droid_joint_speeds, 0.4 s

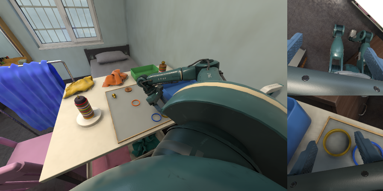R joints 68 79 -88 105 -86 115 -161, 239 -440 55, -70 -13 -70, -17 98 0, 67. L joints -18 136 45 112 136 -89 47, 351 225 343, 0 0 -100, 0 -100 0, 110. Torso joints 353. Base. Head -50 41. Camera 84 -64 489, 49 -58 -65, -76 -65 0

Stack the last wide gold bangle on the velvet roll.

[-0.11, 0.01, -0.08, 0.11, -0.21, -0.13, -0.14, 0.39, 0.00, 0.00, 0.00, 0.00, 0.00, 0.00, 0.00, 0.00, 0.000, 0.000, 0.000, 0.000, 0.00, 0.00]
